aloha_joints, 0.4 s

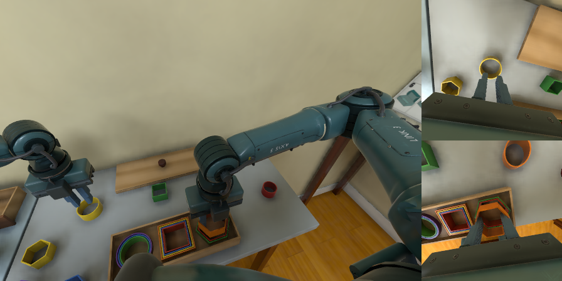R joints 81 37 -96 131 -103 86 -86, 305 -99 70, 1 1 -100, -1 -100 -1, 39. L joints 88 47 -100 102 -93 79 -123, 459 207 70, 0 0 -100, 2 -100 0, 19. Torso joints 388. Base. Camera 109 -27 504, 71 -24 -66, -32 -95 0
[1.543, 0.812, -1.741, 1.780, -1.627, 1.386, -2.145, 0.17, 1.419, 0.653, -1.671, 2.281, -1.795, 1.492, -1.494, 0.35, 0.388, 0.000, 0.000, 0.000]

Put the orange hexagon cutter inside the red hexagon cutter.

[1.521, 0.811, -1.747, 1.745, -1.638, 1.362, -2.180, 0.17, 1.408, 0.652, -1.680, 2.274, -1.808, 1.485, -1.494, 0.40, 0.388, 0.000, 0.000, 0.000]
